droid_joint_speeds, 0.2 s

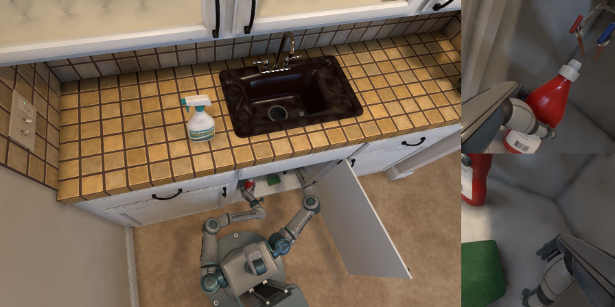R joints 123 73 30 67 -23 -57 -44, 534 -529 139, -8 -1 -100, 88 48 -8, 70, tips 15 5 122, 21 90 123, 4 90 123, -12 90 119, -28 91 104. L joints 81 -20 69 81 -25 114 -31, 484 -284 202, 67 -64 -37, -69 -72 0, 57, tips 20 -16 128, 21 -95 121, 3 -80 124, -17 -80 123, -29 -102 98. Torso joints 66. Camera 147 161 1863, 33 -24 -91, -46 -89 7

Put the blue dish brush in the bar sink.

[0.16, -0.03, 0.11, -0.10, 0.11, -0.37, -0.17, 0.25, 0.000, 0.000, 0.000, 0.000, 0.000, 0.000, 0.000, 0.000, 0.000, 0.000, 0.000, 0.000, 0.000, 0.000, 0.000, 0.00, 0.00, 0.00, 0.00, 0.00, 0.00, 0.00, 0.55, 0.000, 0.000, 0.000, 0.000, 0.000, 0.000, 0.000, 0.000, 0.000, 0.000, 0.000, 0.000, 0.000, 0.000, 0.000, 0.000]
